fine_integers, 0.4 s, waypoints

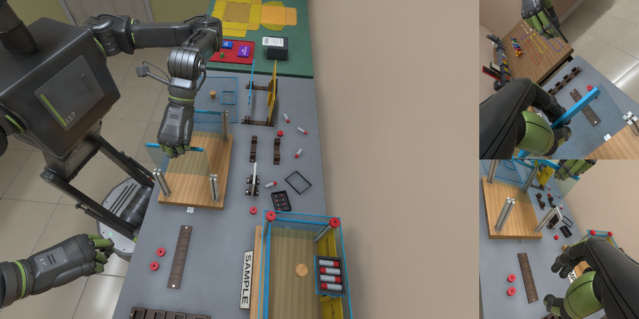R 390 -324 312, 3 8 -100, 42 90 9, 32, tips 16 23 124, 24 71 126, 6 70 125, -10 40 66, -21 39 60. L 416 -22 337, -2 -1 -100, -15 99 -1, 0, tips 16 -36 123, 23 -50 125, 8 -47 125, -10 -43 56, -22 -42 51. Base. Camera 711 -321 892, -20 52 -83, 92 39 3
39031,-32357,31177,6757,30498,1327,3211,1554,2326,12415,2399,7062,12554,635,7011,12539,-978,4017,6619,-2119,3886,5953,41626,-2235,33726,2378,-31137,111,0,1591,-3582,12338,2258,-5005,12461,767,-4726,12472,-1003,-4290,5597,-2177,-4150,5112,0,0,0

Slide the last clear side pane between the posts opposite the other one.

39028,-32361,31180,6758,30496,1318,3217,1587,2275,12447,2395,7058,12556,634,7085,12498,-983,4022,6559,-2094,3880,5958,41577,-2086,33724,2384,-31137,108,0,1640,-5407,11642,2118,-4364,12197,467,-3626,11772,-1016,-4317,5578,-2108,-4064,5179,0,-2,-2
